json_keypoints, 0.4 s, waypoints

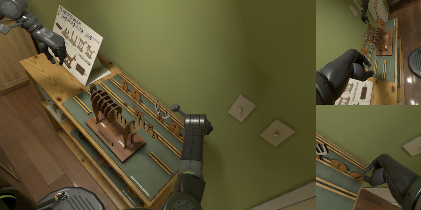R 652 -263 992, 0 0 -100, 100 -1 0, 5, tips 15 33 124, 16 61 126, 6 44 74, -10 40 66, -21 39 60. L 376 310 1151, -1 0 -100, -58 82 1, 5, tips 15 -32 125, 16 -61 125, 6 -43 74, -10 -40 66, -22 -39 60. Base. Camera 145 -382 1703, 54 36 -76, 68 -72 14
{"right": {"points": [651.5, -263.2, 1112.4, 639.2, -262.7, 992.4, 664.0, -262.9, 992.4], "thumb": [14.8, 32.8, 124.5], "index": [15.7, 61.4, 125.7], "middle": [6.4, 43.8, 74.2], "ring": [-10.2, 40.2, 66.1], "little": [-21.4, 38.6, 59.5]}, "left": {"points": [376.6, 309.8, 1271.4, 368.7, 320.1, 1151.5, 383.1, 299.9, 1151.4], "thumb": [15.4, -32.3, 124.8], "index": [15.8, -60.9, 125.4], "middle": [6.1, -43.4, 74.1], "ring": [-10.0, -40.0, 66.0], "little": [-21.6, -38.8, 59.7]}, "base": [0.0, 0.0, 0.000]}

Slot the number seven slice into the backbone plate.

{"right": {"points": [650.6, -263.2, 1086.1, 638.0, -262.8, 966.1, 663.1, -262.8, 966.1], "thumb": [15.2, 33.1, 124.5], "index": [14.8, 61.4, 125.7], "middle": [6.3, 43.7, 74.1], "ring": [-10.3, 40.8, 65.2], "little": [-20.5, 38.7, 58.9]}, "left": {"points": [376.7, 310.0, 1271.4, 368.9, 320.2, 1151.4, 383.2, 300.1, 1151.3], "thumb": [15.9, -32.1, 124.7], "index": [15.7, -60.3, 125.4], "middle": [5.8, -42.8, 73.5], "ring": [-10.0, -39.9, 66.0], "little": [-21.3, -38.9, 59.8]}, "base": [-0.1, -0.1, 0.000]}
